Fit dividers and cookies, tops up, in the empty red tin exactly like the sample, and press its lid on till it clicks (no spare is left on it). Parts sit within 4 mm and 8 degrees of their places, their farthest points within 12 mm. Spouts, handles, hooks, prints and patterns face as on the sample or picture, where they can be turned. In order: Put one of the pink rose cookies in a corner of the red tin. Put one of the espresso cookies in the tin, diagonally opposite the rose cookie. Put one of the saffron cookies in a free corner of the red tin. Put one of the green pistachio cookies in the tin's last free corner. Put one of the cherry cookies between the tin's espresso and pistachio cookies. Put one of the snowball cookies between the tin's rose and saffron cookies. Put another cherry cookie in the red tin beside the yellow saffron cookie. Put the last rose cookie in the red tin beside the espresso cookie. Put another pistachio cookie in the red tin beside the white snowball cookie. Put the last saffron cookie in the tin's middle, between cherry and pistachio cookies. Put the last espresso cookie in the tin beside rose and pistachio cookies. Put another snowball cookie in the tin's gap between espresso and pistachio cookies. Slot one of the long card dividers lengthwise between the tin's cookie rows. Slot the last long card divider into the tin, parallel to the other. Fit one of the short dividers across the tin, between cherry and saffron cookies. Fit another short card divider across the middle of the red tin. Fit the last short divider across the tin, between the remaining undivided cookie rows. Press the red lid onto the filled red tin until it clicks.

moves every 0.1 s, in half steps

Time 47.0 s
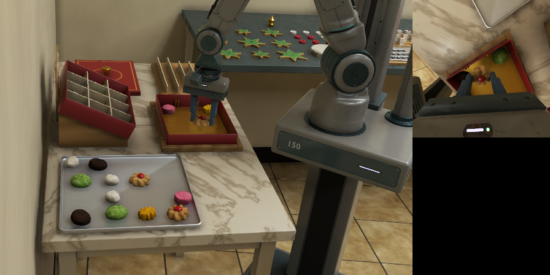C528 R515680603499600500404499527041e559546596

R498514502500494500500
R498532504500490500500
R498546502500492500500
R500552502
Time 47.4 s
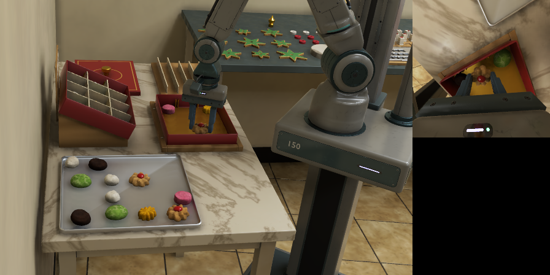C528 R514688603500600500402500522041e554549597

R500546500
R500534500
R500520500
R500510500
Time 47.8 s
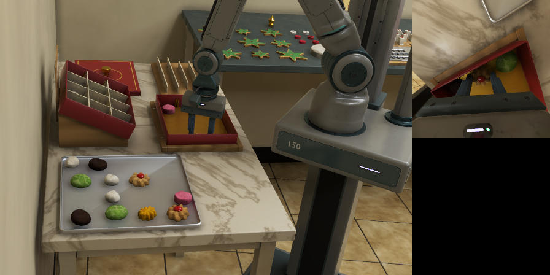C528 R514694603499600500402500522041e547553598

R500502500
hold
hold
R500500500500500500509
hold
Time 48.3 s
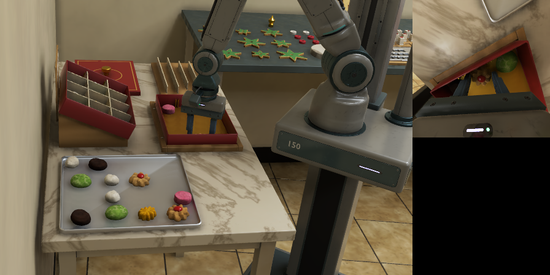C528 R514694603499600500402499522050e547554598

hold
hold
R500490500
R500476500e522484489
R498454498
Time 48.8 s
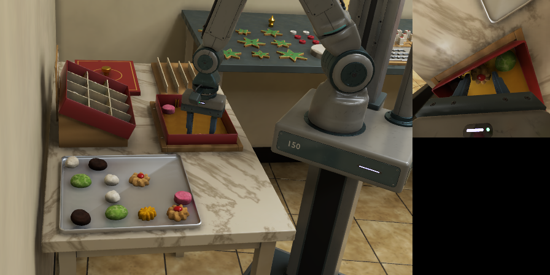C528 R514692603499600500402499522050e549552597

R492432490500504500500
R475432473500510500500
R452456446500516500500
R436482430500524500500
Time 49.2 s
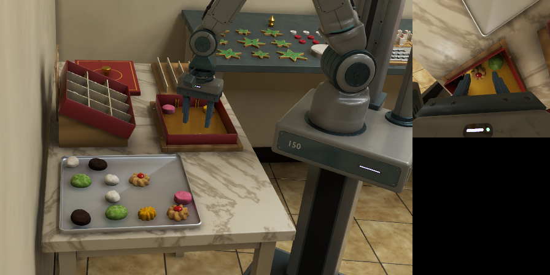C528 R509679597499600500404499529050e557547592

R432498426500530500500
R438502432500534500497
R444502440500536500500
R450502448500536500497
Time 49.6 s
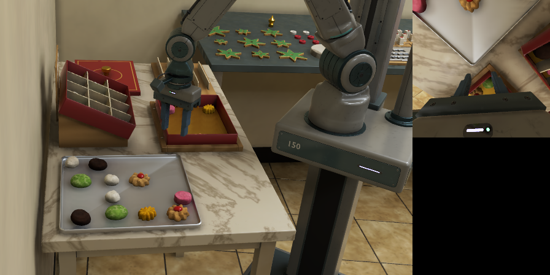C528 R495679582499600500414500551047e552552582

R456504451500536500500
R458504453500536500497
R458502455500536500500
R458502455500536502500
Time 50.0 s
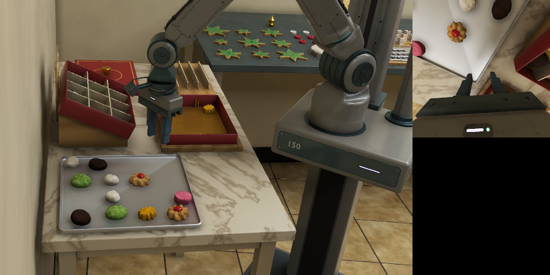C528 R486680572500600500431500572040e548558573

R458502453500536502500
R454502451500536500500
R450502448500536500500
R444504440500536500500
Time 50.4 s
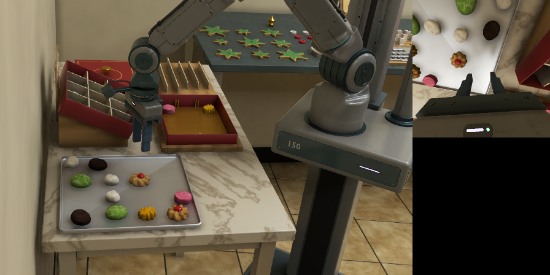C528 R476680562500600500453500588040e544565565

R438504430500534500500
R434504428500528502500
R436504430500522502500e473562459
R448504444500516500500
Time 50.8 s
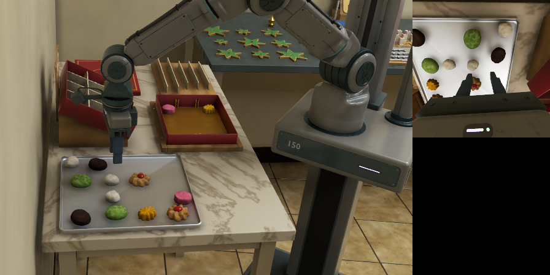C528 R463681547500600501473499596040e538577556

R465502461500508500500
R479500479
R490498490
hold
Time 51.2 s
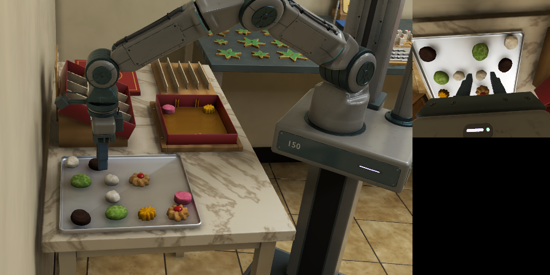C528 R457681541500600501476499597040e535583554

hold
hold
R500500500
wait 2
R512510504498502500500
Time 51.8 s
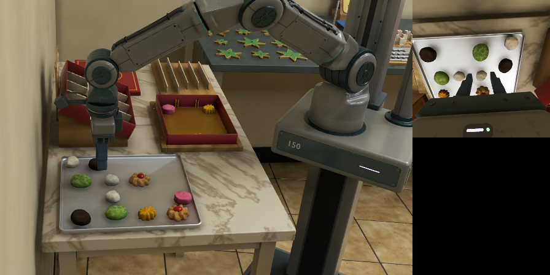C528 R457681541500600500476500597040e535583554

R522522505
R528540505
R526552505500498502500
R516550503
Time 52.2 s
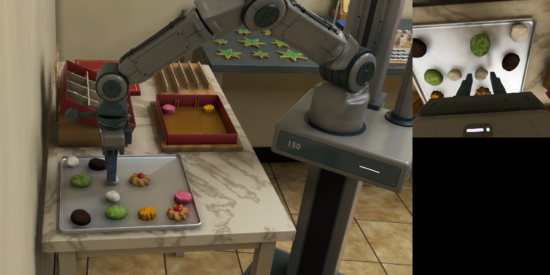C528 R463691542499600500476500597040e536583553

R504534502500500500497
R500518500500500500496
R500508500500500500500
R500502500500500500497
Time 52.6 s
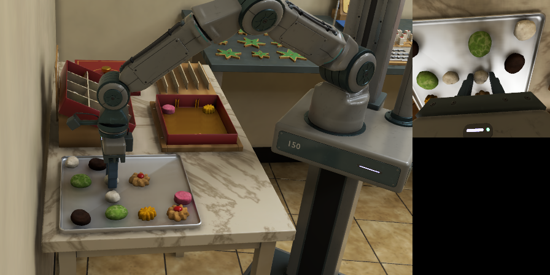C528 R463694542499600500476500597033e535585552

hold
R500500500500500500497
hold
hold
hold
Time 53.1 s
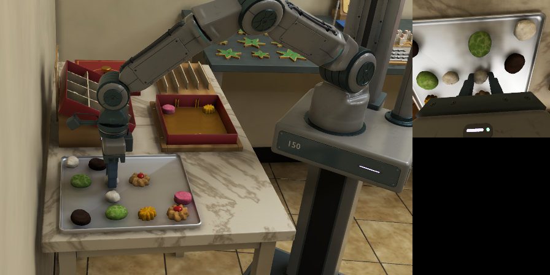C528 R463694542499600500476500597032e535585552

R500484500
R502464502
R509442516500504500500
R519434533500508500500
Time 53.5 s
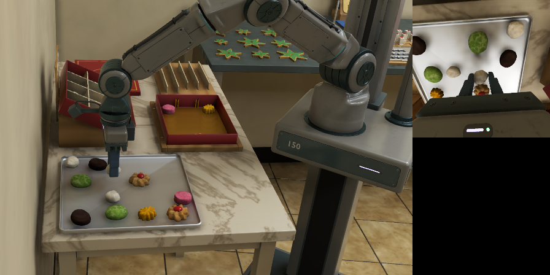C528 R464685544499600500478500598032e537580554

R534448559500512500500
R547472578500516500500
R553490590500520498500
R553498594500524498500e521460529
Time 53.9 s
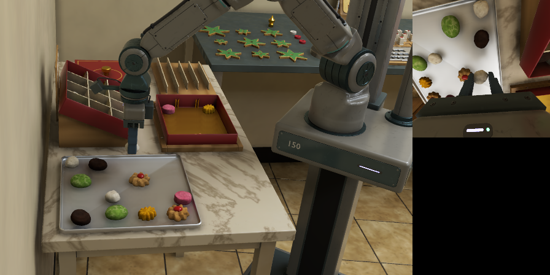C528 R474680561499600499491501600032e543568560

R549500594500530500500
R547500592500534500500
R543500589500536500500
R539500585502536500500
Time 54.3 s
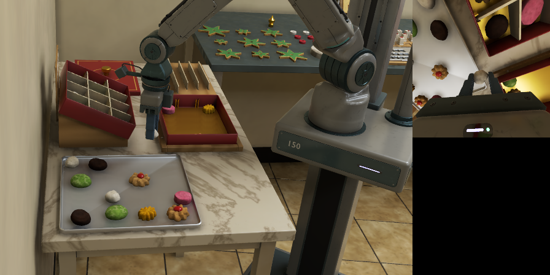C528 R484680581499600499516501599032e547561567

R535500579502536498500
R533500579500536498500
R531500581500536500500
R533498583500536500500
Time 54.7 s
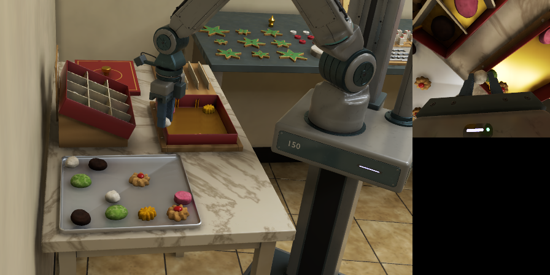C528 R491680598499600500542501591032e547558574

R533498587500536500500
R531500593500534500500
R531500597502532500500
R531500599502528500500
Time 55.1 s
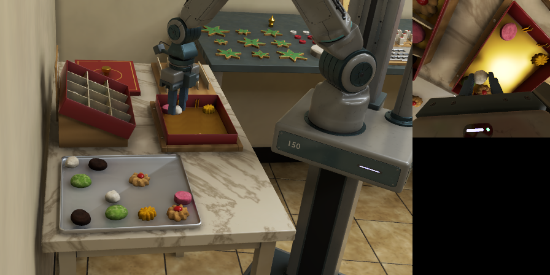C528 R498680618499600500563501578032e546556582

R531500601500524500500e485502543
R529500601500520500500
R525500595500516498500
R521500585500512498500
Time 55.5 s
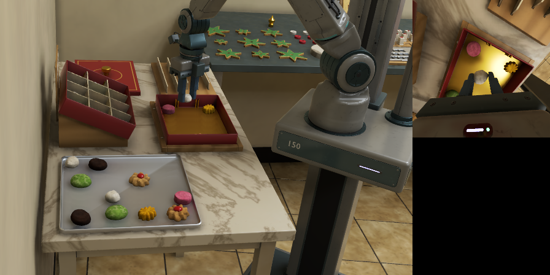C528 R504680639499600500573500568032e543557592

R514500564500508500500
R509500540
R505498518
R502498508
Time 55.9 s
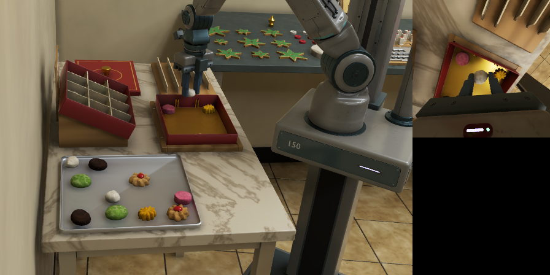C528 R506680647499600500575501566032e542557598

hold
R500500500
hold
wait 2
R498516504
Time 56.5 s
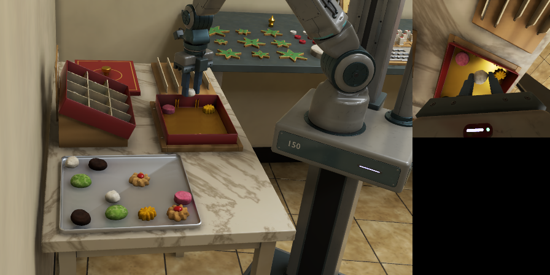C528 R506680647499600500575501566032e542557598

R496534506
R496548506
R498552502
R502544500
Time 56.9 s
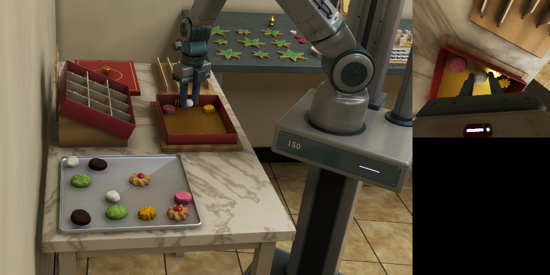C528 R505691648499600500575501566032e536563601

R502534500
R502520500
R500510500
hold
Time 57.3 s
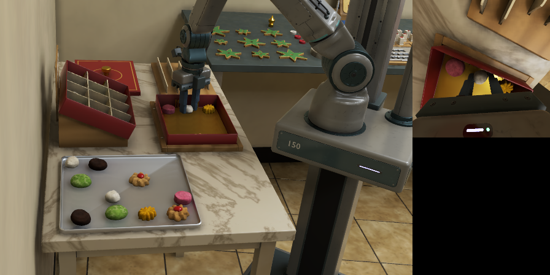C528 R505694648499600500575501566032e534565603

hold
R500500500500500500507
R500498500
R500484500
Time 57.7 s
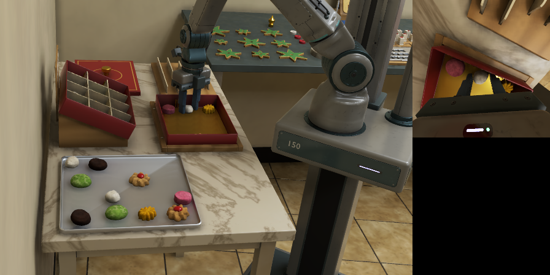C528 R505694648499600500575501566039e534565603

R500466498
R498442492
R493428480500498500500
R484442450500494500500
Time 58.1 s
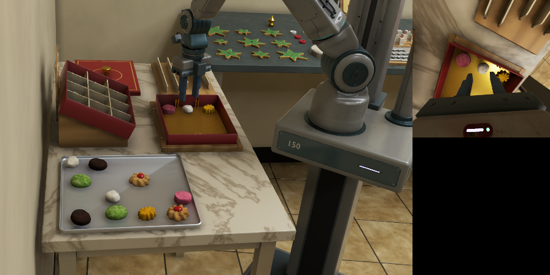C528 R504681645499600500574501567039e540559598

R475468419500492500500
R471488401500490498500
R469498399500486498511
R469502399500482500500
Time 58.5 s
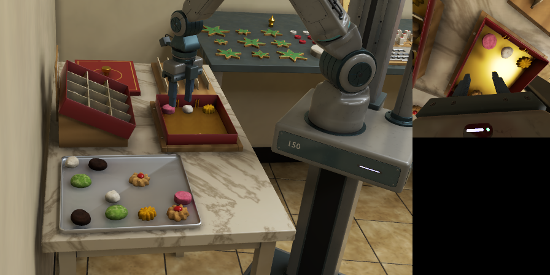C528 R498679624500600500568500573050e544556587

R469504399500480500500e510506444
R471504399500478500500
R471504401500474500500
R469502401500472500500
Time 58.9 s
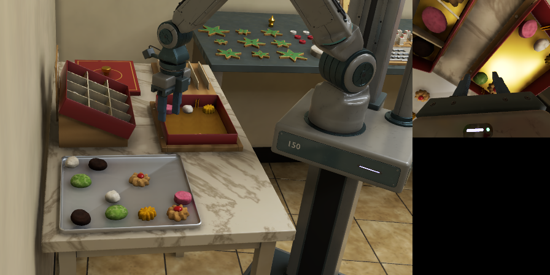C528 R491680603500600500554500584050e546558576

R469502399500472500500
R469504399500472500500
R469504401498474500500
R469502401498478500500
